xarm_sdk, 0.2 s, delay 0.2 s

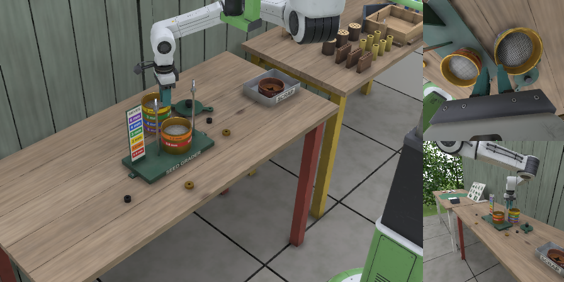R 806 125 152, 0 0 -100, 91 -41 0, 20. Base. Camera -408 1129 1201, 55 -56 -62, -71 -71 1
arm.set_servo_cartesian([806.4, 124.7, 151.7, 179.9, -0.2, 65.8])
arm.set_gripper_position(184)
base.move(0.0, 0.0, 0.0)

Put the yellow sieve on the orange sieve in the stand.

arm.set_servo_cartesian([888.2, 96.8, 148.3, 180.0, -0.1, 59.2])
base.move(0.2, -0.2, 0.0)
